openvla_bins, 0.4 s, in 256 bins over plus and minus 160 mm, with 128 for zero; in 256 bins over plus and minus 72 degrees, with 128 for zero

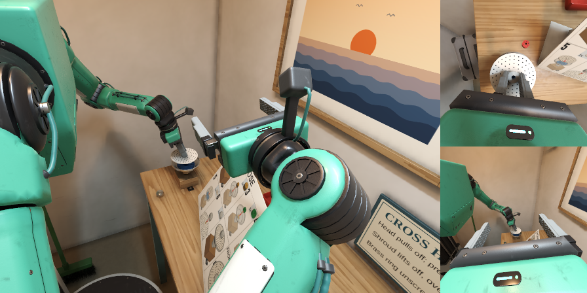R 20 -51 400, -35 -47 81, 93 -30 23, 110. L -143 21 968, 32 73 60, 24 55 -80, 23. Base. Camera 1571, 5 -83 -55

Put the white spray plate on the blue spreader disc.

128 128 128 128 128 128 255 131 133 132 128 128 128 38 128 128 128
